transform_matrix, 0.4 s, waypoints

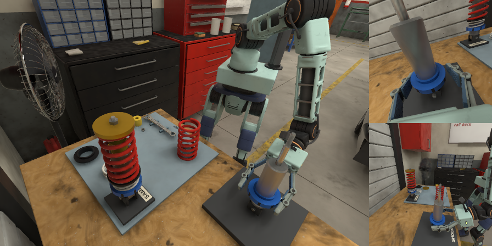R 614 228 90, 90 -26 -36, -28 -96 -1, 94. Base. Camera 993 165 552, -73 -35 -59, -47 88 5
matrix: 0.345 -0.279 0.896 0.614 -0.111 -0.960 -0.257 0.228 0.932 -0.011 -0.362 0.090; gripper: 0.094
base: 0.000 0.000 0.000

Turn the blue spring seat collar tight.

matrix: 0.342 -0.287 0.895 0.661 -0.117 -0.958 -0.262 0.227 0.932 -0.015 -0.361 0.090; gripper: 0.093
base: 0.000 0.000 -0.001
